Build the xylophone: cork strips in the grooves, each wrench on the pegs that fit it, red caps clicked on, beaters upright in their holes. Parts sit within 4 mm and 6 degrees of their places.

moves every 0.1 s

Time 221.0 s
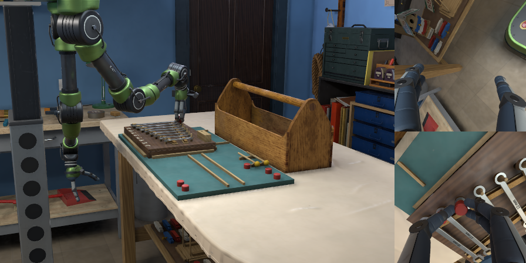C513 R484613801499600495475495403017t500482645i512516646m488517645e435575715 L360711828549584522448549430126t500575645i512426647m488426647e362598768

R499504498t500498500i500503500m500503501
R499500498t500498500i500503500
R499491498m500502500
R499482498
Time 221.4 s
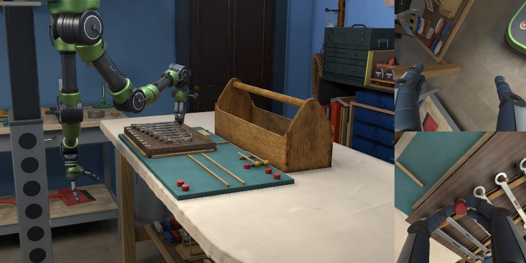C513 R484612801499600495475495403022t500480645i512519646m488519646e435576715 L360711828549584522448549430126t500575645i512426647m488426647e362598768

R498478494
R497480489t500499500i500501500
R495486484i500502500m500501500
R495493482t500498500
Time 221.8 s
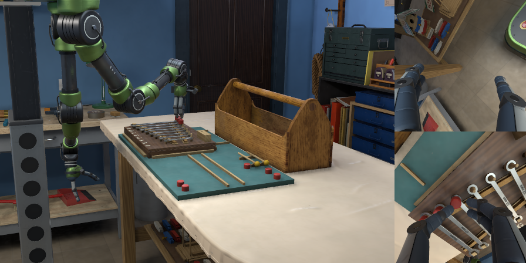C513 R484607799499600495475495403023t500479645i512520646m488520646e435576714 L360711828549584522448549430126t500575645i512426647m488426647e362598768

R495499485
R497503490m500501500
R498507495
R499509498m500501500
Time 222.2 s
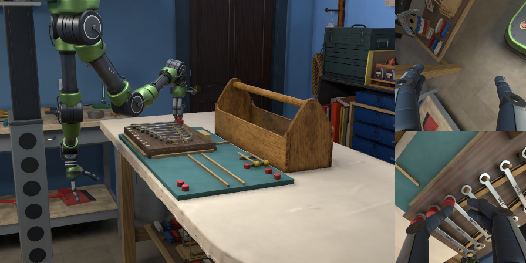C513 R483608795499600495475495403026t500478645i512521646m488521646e434578712 L360711828549584522448549430126t500575645i512426647m488426647e362598768

R500512499
R500515498
R499516498
R499518497t500499501m500500501
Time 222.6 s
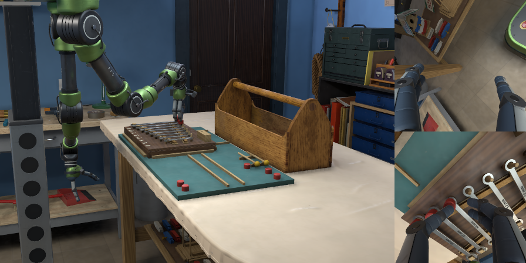C513 R483610796499600497475497403024t500480644i512521646m488521646e434579711 L360711828550584522448549430126t500575645i512426647m488426647e362597768

R499518496
R499515496t500497502
R499506495t500496503
R499496495t500495504
